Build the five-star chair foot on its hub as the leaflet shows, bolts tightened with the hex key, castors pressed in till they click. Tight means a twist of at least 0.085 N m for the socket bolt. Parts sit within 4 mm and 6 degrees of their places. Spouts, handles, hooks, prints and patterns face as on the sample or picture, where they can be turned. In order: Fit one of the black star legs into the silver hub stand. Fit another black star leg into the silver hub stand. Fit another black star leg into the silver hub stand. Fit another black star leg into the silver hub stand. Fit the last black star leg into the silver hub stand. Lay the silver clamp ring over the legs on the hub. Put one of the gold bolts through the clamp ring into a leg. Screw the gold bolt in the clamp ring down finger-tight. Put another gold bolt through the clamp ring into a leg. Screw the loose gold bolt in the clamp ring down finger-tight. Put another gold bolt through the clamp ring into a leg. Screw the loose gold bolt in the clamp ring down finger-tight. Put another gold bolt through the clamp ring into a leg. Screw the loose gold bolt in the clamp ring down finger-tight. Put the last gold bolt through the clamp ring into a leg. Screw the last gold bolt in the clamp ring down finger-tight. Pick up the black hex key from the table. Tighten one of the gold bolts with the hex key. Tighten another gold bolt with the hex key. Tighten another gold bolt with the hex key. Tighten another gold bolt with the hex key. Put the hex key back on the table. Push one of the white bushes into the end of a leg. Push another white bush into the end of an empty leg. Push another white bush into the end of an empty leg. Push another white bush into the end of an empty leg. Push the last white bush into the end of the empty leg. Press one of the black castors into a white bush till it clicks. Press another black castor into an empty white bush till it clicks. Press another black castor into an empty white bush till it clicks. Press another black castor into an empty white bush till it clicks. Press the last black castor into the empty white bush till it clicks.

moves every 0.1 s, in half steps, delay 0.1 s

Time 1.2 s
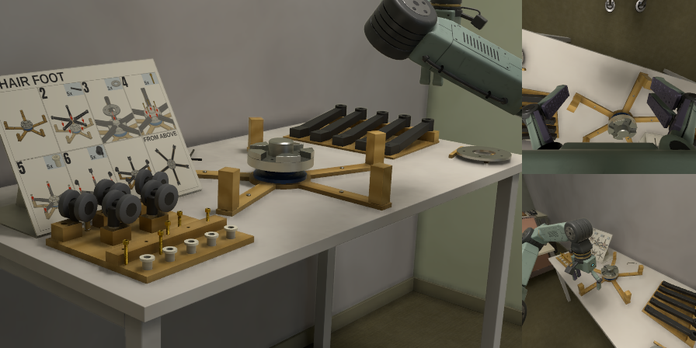C516 R598570688500600500457500410120e562534609

hold
R500494500
R500482500e500482500
R500472500e500470500
R500470500e500466500
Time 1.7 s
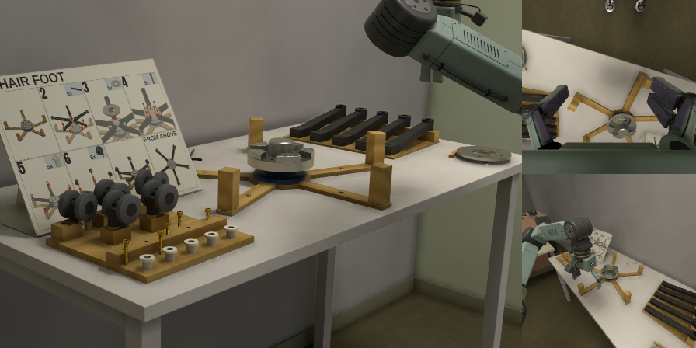C516 R598568688500600500457500410120e562533609

R500484500
hold
hold
hold
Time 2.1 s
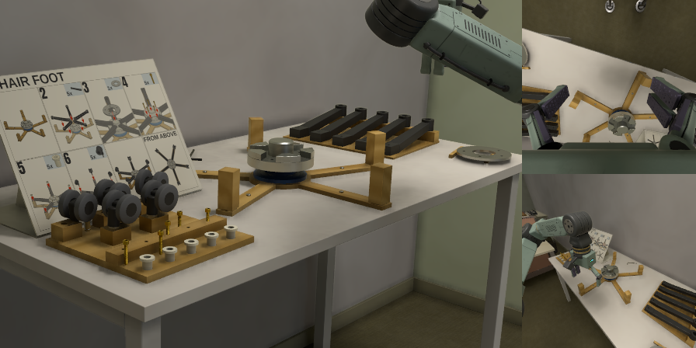C516 R598565688500600500457500410120e562529609

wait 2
B505498496
B516493488
B529487477
B542482468
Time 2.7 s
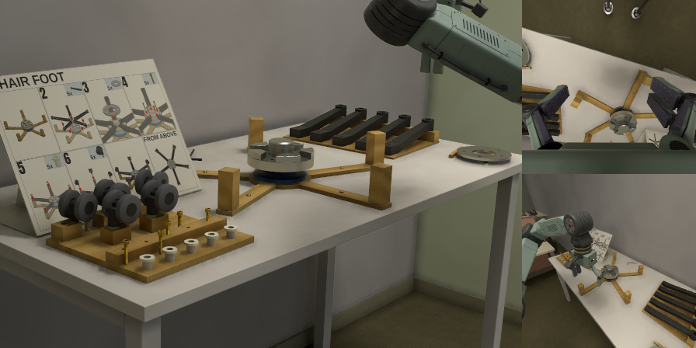C516 R597564692500600500455500411120e559529617

B551478460
B556475456
B558473454
B559473454
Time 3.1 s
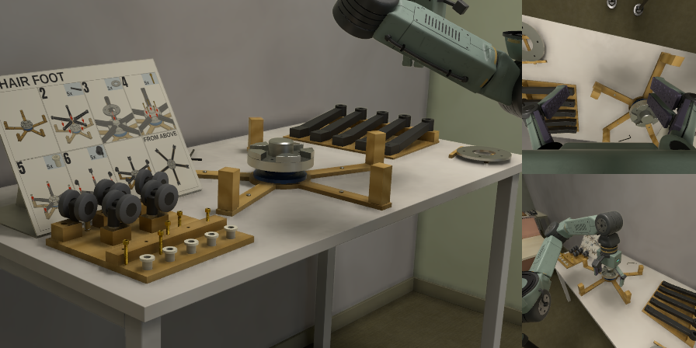C516 R594565716500600500447500415120e549529642

B555475457
B547479463
B536484471
B523490481
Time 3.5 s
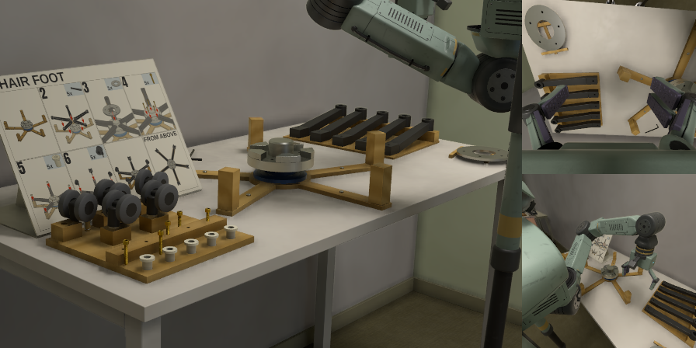C516 R594565748500600500437500423120e540529679

B511495491
hold
hold
hold
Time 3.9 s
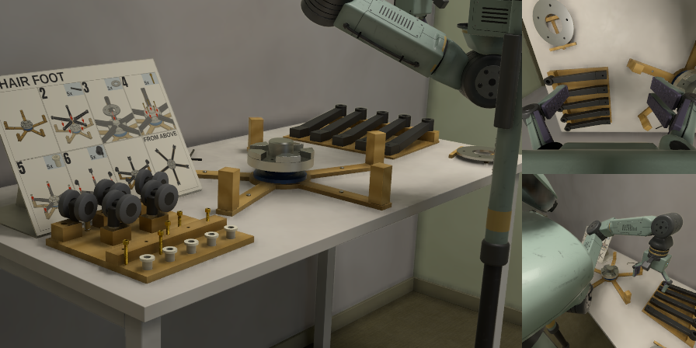C516 R595565756500600500434500425120e539529690

hold
hold
hold
R501506504500492500460
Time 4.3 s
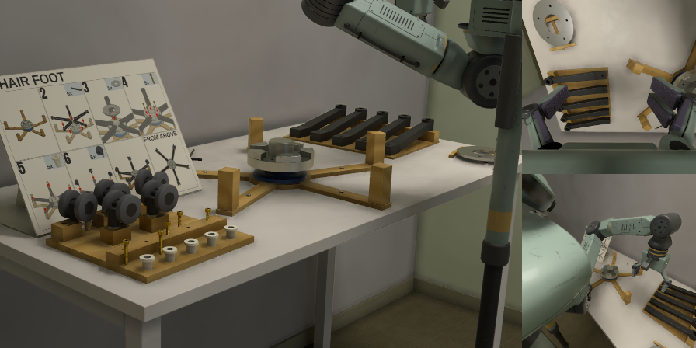C516 R595565756500600500434500425120e539529689

R501516510500482500460
R499532519500466500460
R500546527500452500460
R501562537500432500460e499508525
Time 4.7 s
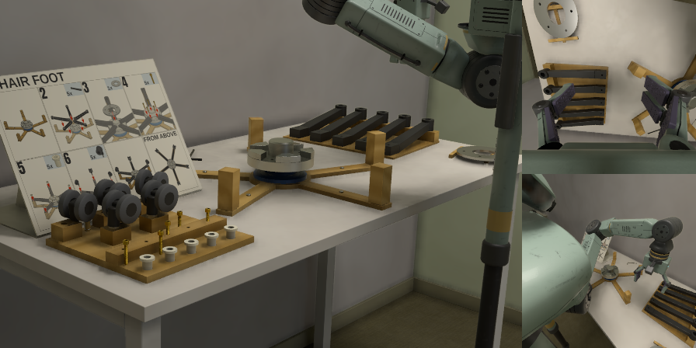C516 R595571759500600500452500412097e540527690

R502574548500418500460e492530544
R503582551502410499460e492538550
R501582552502408501467e492544550
R503582551502406499500e498534549
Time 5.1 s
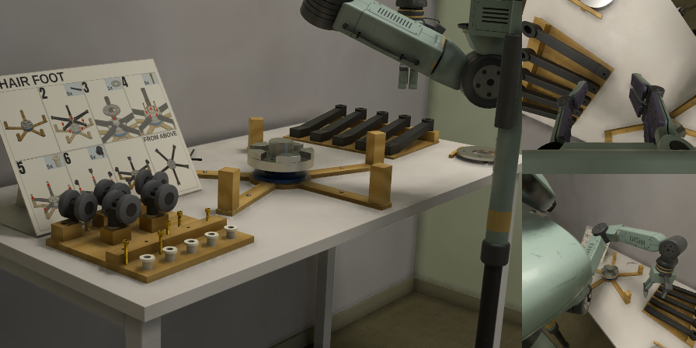C516 R595585768500600500503500400065e539532697

R503582553502408499500e505518544
R502578549500412500500
R501574544501420502500
R500568534502438501500
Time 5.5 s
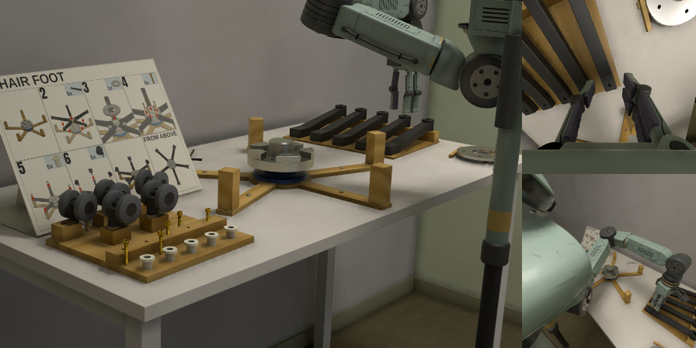C516 R596603779500600499567499426046e540536709

R500558521502460499500
R501544510502480499500
R499532504
R500516500
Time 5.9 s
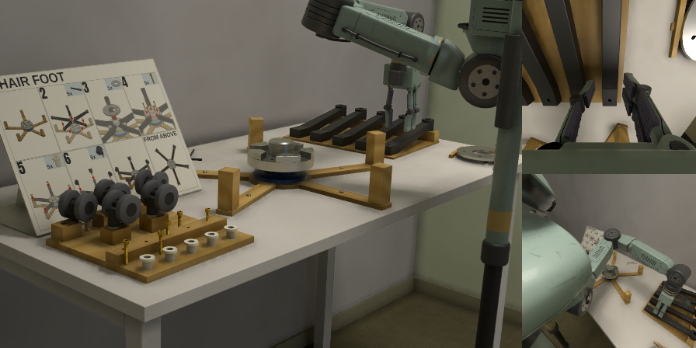C516 R596613782500600500580500440046e540539712

hold
R500500500
hold
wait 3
R502510499
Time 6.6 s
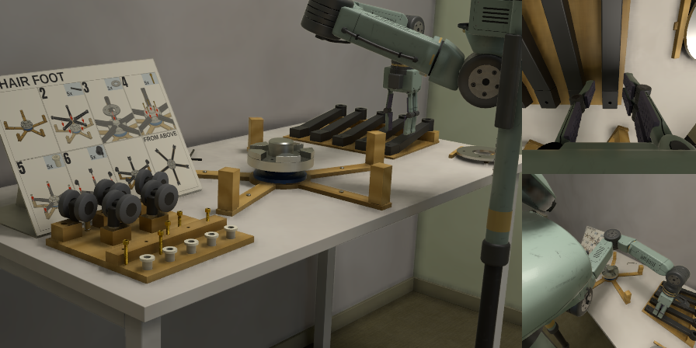C516 R596614782500600500580500439046e540539712

R504522499
R504534499
R502540499
R502538499
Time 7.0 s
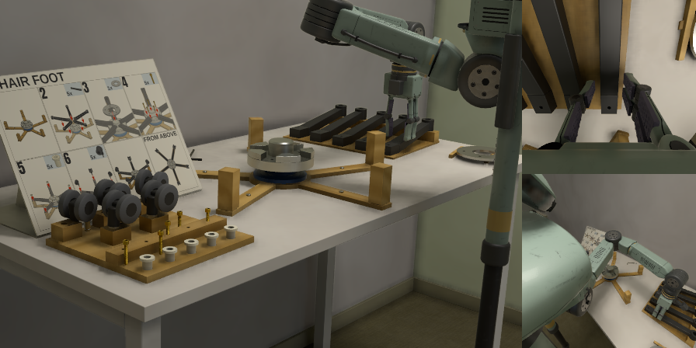C516 R596619782500600500580500439046e540541713

R500528500
R500516500
hold
hold
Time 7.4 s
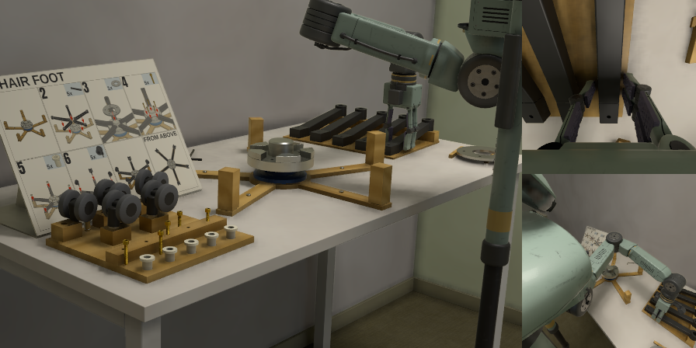C516 R596624782500600500580500439046e540544714

R500500500500500500460
R500500500500500500460
R500500500500500500460
R500500500500500500460
R500500500500500500466
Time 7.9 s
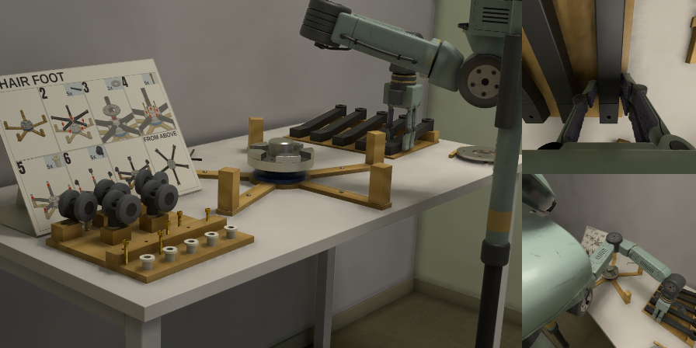C516 R596624782500600500579500439034e540544714

hold
hold
hold
hold
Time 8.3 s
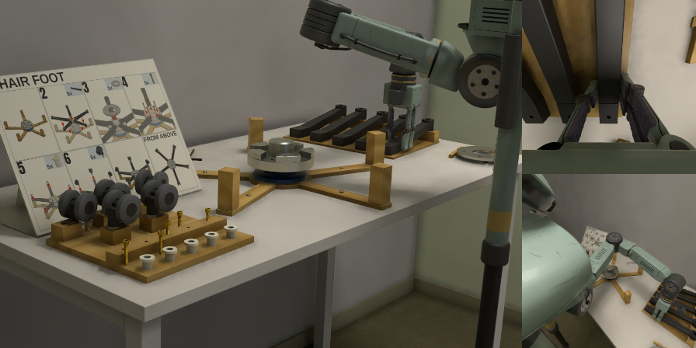C516 R596624782500600500579500439032e540544714

hold
R500486500
R498472499
R491446492
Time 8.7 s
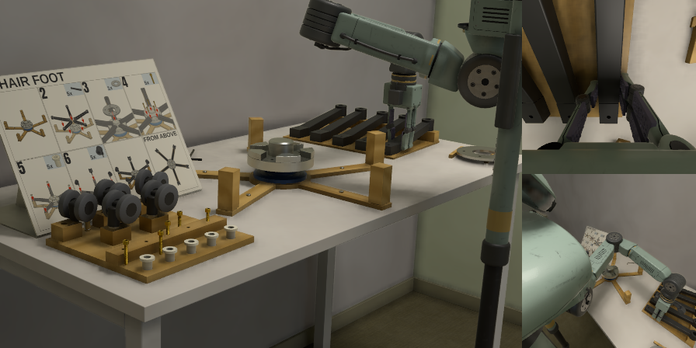C516 R596622782500600500579500439032e540543714

R484426480499502498500
R460424456499508496500
R438438431497514497500
R420452415496516495500
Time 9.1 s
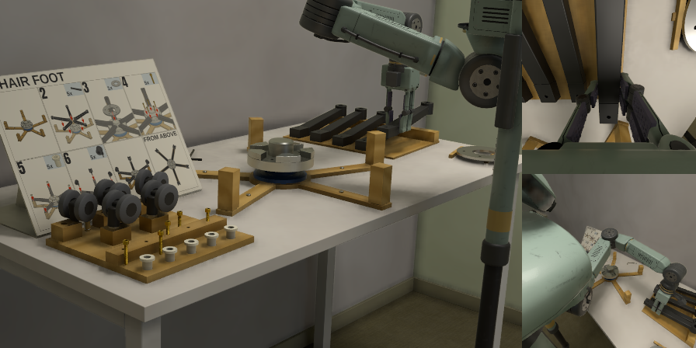C516 R593610778501600500578499437032e539538706

R417460410494516495500
R412466409494518495500
R412470407495518497500
R412474409495516497500
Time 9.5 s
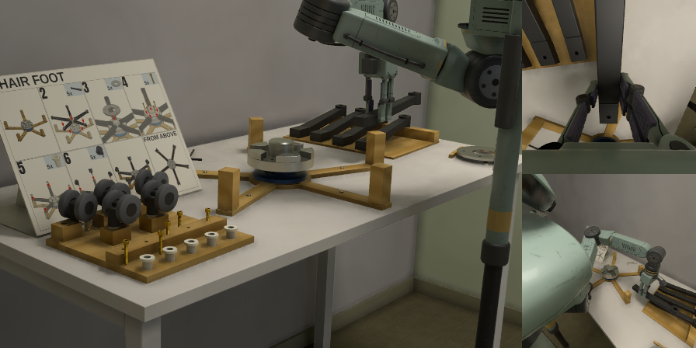C516 R576601760504600497570495429032e535538680

R409474406493516498500
R410476408494516495500
R412482407494518495500
R416496406495516497500
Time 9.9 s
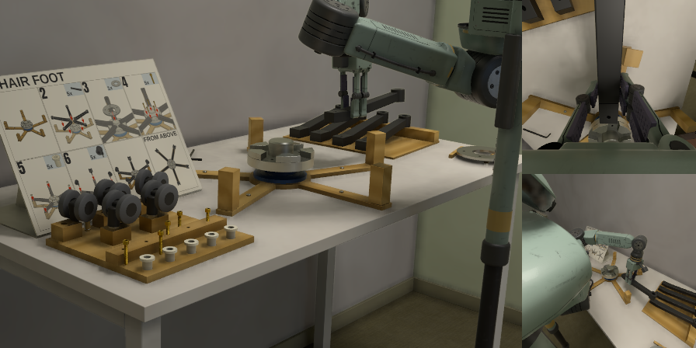C516 R558596741505600494561492421032e537542657

R425514410493516498500e535498416
R443532427495512497500e533492436
R462540449496508499500e520506456
R480540475498504501500
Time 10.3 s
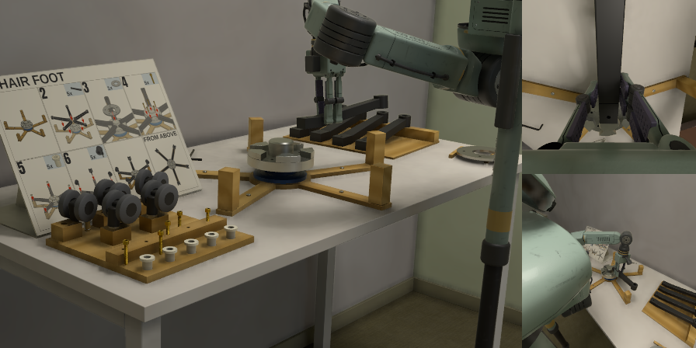C516 R543598724507599489552487415032e543544640

R493532490
R499520498
hold
hold
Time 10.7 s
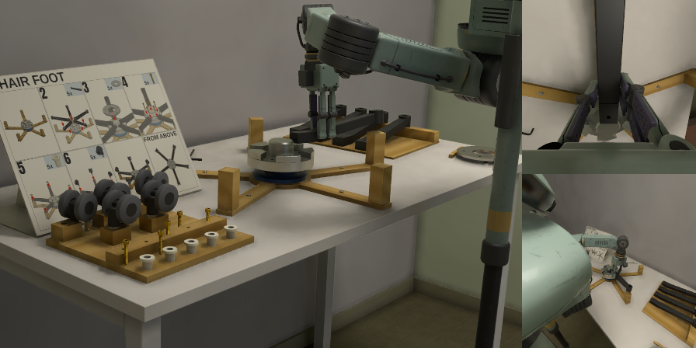C516 R540605720506599488550487415032e544547637

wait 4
R500500500
R500504500501502498500
R501508502
R501508502
R501506502
